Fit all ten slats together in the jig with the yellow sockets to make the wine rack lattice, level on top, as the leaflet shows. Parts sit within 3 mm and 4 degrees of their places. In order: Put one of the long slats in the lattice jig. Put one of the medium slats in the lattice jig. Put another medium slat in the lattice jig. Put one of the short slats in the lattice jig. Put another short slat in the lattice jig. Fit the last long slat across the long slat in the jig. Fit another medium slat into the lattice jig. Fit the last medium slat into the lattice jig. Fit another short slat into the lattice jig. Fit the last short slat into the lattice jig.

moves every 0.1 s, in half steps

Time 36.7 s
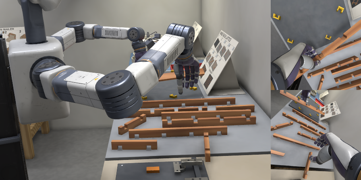C518 R532599548500600500529500596050t515514625i521579626m504579625r488580622l473582609e483574459 L508621668527562427505423436010t517463625i522437625m504439623r488430622l472428609e417568711

L471496598532478512500
L479496601531478513500
L491496601533478514500
L500498602533478516500
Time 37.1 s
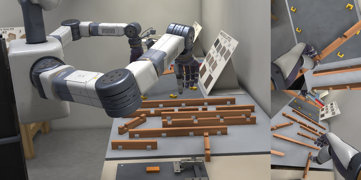C518 R532599548500600500529500596050t515514625i521579626m504579625r488580622l473582609e483573459 L504621689531579447522440423010t517463625i522437625m504439623r488430622l472428609e413566711

R501500498 L510498601530478517500e530480487
L518498602530478517500
L530500600529478519500
L538504596530478522500
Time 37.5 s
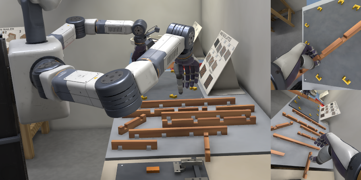C518 R532599548500600500529500596050t515514625i521579626m504579625r488580622l473582609e483573459 L506621708528590466538457418010t517463625i522437625m504439623r488430622l472428609e421563708

L546512591529478521500
L551524588529478521500
L550540573523482519500
L542552555518486515500
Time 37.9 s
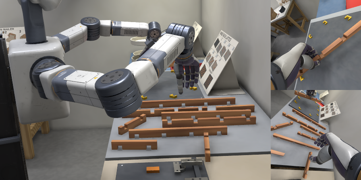C518 R532599548500600500529500596050t515514625i521579626m504579625r488580622l473582609e483573459 L515626729516598489556482419010t517463625i522437625m504439623r488430622l472428609e440565699

L523556530512492509500
L509554510e530526481
L502538501
L501522498
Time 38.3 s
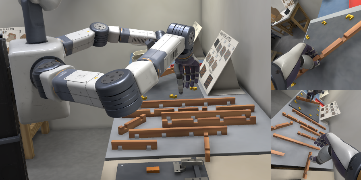C518 R532599548500600500529500596050t515514625i521579626m504579625r488580622l473582609e483573459 L518636733513599494560488421010t517463625i522437625m504439623r488430622l472428609e448571694

hold
hold
hold
hold
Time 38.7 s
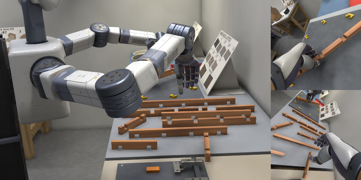C518 R532599548500600500529500596050t515514625i521579626m504579625r488580622l473582609e483573459 L518638733513599495560488421010t517463625i522437625m504439623r488430622l472428609e448572694

hold
hold
L502502501
R500500500 L502504501498502499500
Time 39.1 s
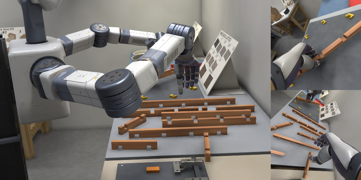C518 R532599548500600500529500596050t515514625i521579626m504579625r488580622l473582609e483573459 L518638733513599494560488421010t517463625i522437625m504439623r488430622l472428609e448572694

L501506498
L500506500501502498500
L500506500501502498500
L500508500
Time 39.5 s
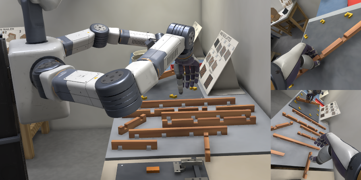C518 R532599548500600500529500596050t515514625i521579626m504579625r488580622l473582609e483573459 L518639733514599494558487420010t517463625i522437625m504439623r488430622l472428609e448572694

L501510498
L501512498
L500510500
L500510500
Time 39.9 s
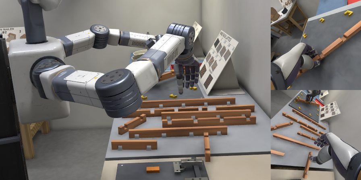C518 R532599548500600500529500596050t515514625i521579626m504579625r488580622l473582609e483573459 L518642733514599494558487420010t517463625i522437625m504439623r488430622l472428609e448574694

L500510500
L500510500
L500510500
L500510500
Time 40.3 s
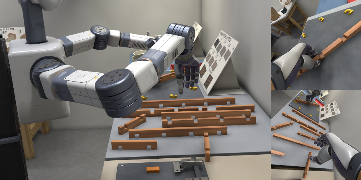C518 R532599548500600500529500596050t515514625i521579626m504579625r488580622l473582609e483573459 L518644733514599494558487420010t517463625i522437625m504439623r488430622l472428609e448575694

L500510500
L498510499
L497512501
L499512502
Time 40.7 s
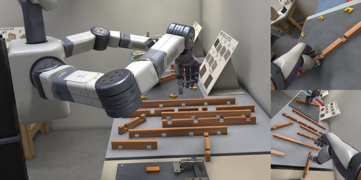C518 R532599547500600500529500596050t515514625i521579626m504579625r488580622l473582609e483573459 L518645733514599494558487420010t517463625i522437624m504439623r488430622l472428609e448576694

hold
hold
L499502502
hold
hold
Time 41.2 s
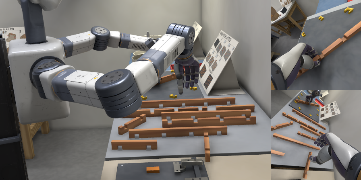C518 R532599547500600500529500596050t515514625i521579626m504579625r488580622l473582609e483573459 L518645733514599494558487420010t517463625i522437624m504439622r488430622l472428609e448576694

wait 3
L499504502
L499510502503500499500
L499512502
L499512502
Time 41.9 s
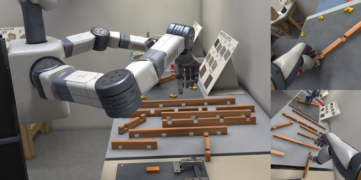C518 R532599547500600500529500596050t515514625i521579626m504579625r488580622l473582609e483573459 L518647733514599495558487420010t517464625i522437624m504440622r488430622l472428609e448577694

hold
L499506502
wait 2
Lt500488496i500506498m500505498
Lt499500500i500501500m500501500
Lt500502500i500498500m500498500r500498500l500498500
Lt500503499i500495500m500495500r500495500l500495500
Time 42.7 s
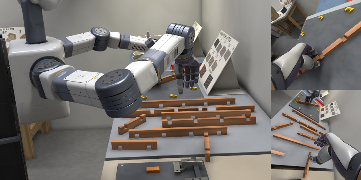C518 R532599548500600500529500596050t515514625i521579626m504579625r488580622l473582609e483573459 L518647733514599495558487420015t517467625i522436624m504438622r488429622l472427610e448577694

L500502500t500509499i500492500m500492501r500495500l500495500
Lt499510499i500495501m500494502r500500499l500500499
Lt499506500i499501501m500499502r500505500l500505500
Lt499501500i499503501m500501502r500506500l500505500
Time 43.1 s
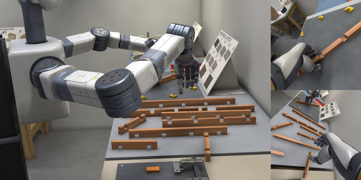C518 R532599548500600500529500596050t515514625i521579626m504579625r488580622l473582609e483573459 L518647733514599495558487420029t516476624i521432625m504432625r488429622l472427609e448577694

Lt499499500m500501501
hold
Lm500499500
L500498500i500499500
L500488500
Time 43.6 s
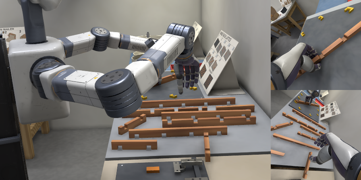C518 R532599548500600500529500596050t515514625i521579626m504579625r488580622l473582609e483573459 L518647733514599495558487420027t515475624i521432626m504432625r488432621l472429609e448577694

L500472500
L499450496
L502428490500502500500
L501428462502506501500
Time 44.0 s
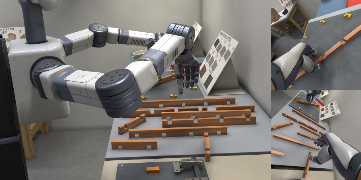C518 R532599548500600500529500596050t515514625i521579626m504579625r488580622l473582609e483573459 L518636731514599495557488419028t515475624i521432626m504432625r488432621l472429609e446572695

L503440420502514501500e480450508
L505462387502522501500e483454505
L504476370502524501500e492464499
L504490365502524501500e503478492
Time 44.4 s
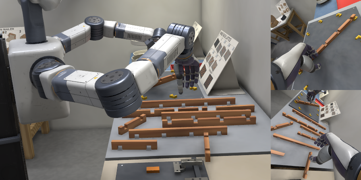C518 R532599548500600500529500596050t515514625i521579626m504579625r488580622l473582609e483573459 L519629712513599495547489412028t515475624i521432626m504432625r488432621l472429609e443563696

L506498364501526503500e514484484
L506502366501526503500e523486477
L506502364502524501500e530486470
L506500364502524501500e534486463
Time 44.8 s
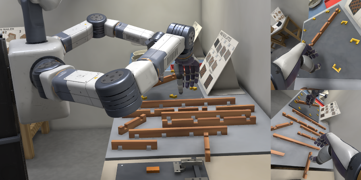C518 R532599548500600500529500596050t515514625i521579626m504579625r488580622l473582609e483573459 L520628682512599495529492405028t515475624i521432626m504432625r488432621l472429609e447560692

L506500366502524501500
L505500368502524501500
L503502367502524501500
L505502368502526501500e544494442
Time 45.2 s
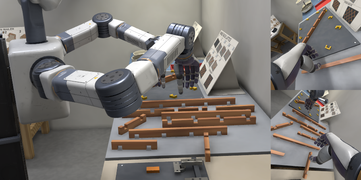C518 R532599548500600500529500596050t515514625i521579626m504579625r488580622l473582609e483573459 L521628654511599495512494401028t515475624i521432626m504432625r488432621l472429609e456559683

L504506370502524501500e545492433
L504510376502522501500e544498431
L504518395500520500500e539510440
L503524420500516500500e528510453
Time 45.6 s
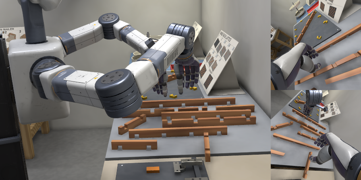C518 R532599547500600500529500596050t515514625i521579626m504579625r488580622l473582609e483573459 L522631631510599495497495400028t515475624i521432626m504432625r488432621l472429609e465559669

L503528446500510500500e522514463
L501528467500506500500
L501520485
L499512496
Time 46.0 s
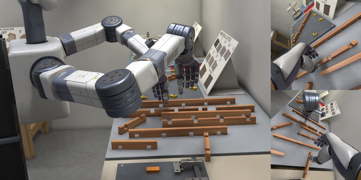C518 R532599548500600500529500596050t515514625i521579626m504579625r488580622l473582609e483573459 L523636625510599495493495400028t515475624i521432626m504432625r488432621l472429609e468561664

hold
hold
hold
L502512501
L500526500
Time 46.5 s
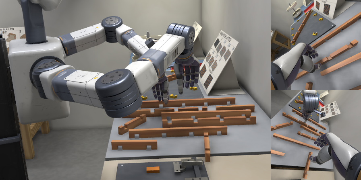C518 R532599548500600500529500596050t515514625i521579626m504579625r488580622l473582609e483573459 L523637625510599495493495400028t515475624i521432626m504432625r488432621l472429609e468562664

L500542500
L500552500
L500548500
L500538500
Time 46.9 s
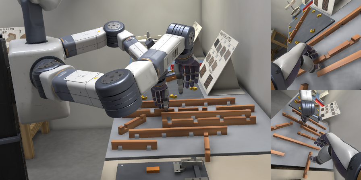C518 R532599548500600500529500596050t515514625i521579626m504579625r488580622l473582609e483573459 L523646625510599495493495400028t515475624i521432626m504432625r488432621l472429609e470568663

L499524502
L500514500
hold
hold
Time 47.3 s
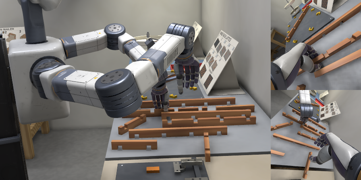C518 R532599548500600500529500596050t515514625i521579626m504579625r488580622l473582609e483573459 L523650625510599495493495400028t515475624i521432626m504432625r488432621l472429609e470570663

hold
Lt500488500i501505500m500506501
Lt501483498i501512497m500511496
Lt502482497i500512497m500511496
Lt503479494i499511496m500511495
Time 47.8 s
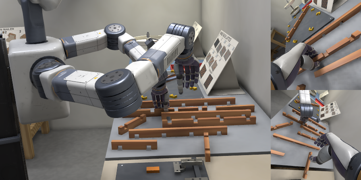C518 R532599548500600500529500596050t515514625i521579626m504579625r488580622l473582609e483573459 L523650625510599495493495400012t516465625i522438625m504439624r488432621l472429609e470570663

Lt503477492i499511496m501511495
Lt503476492
Lt502476491
hold
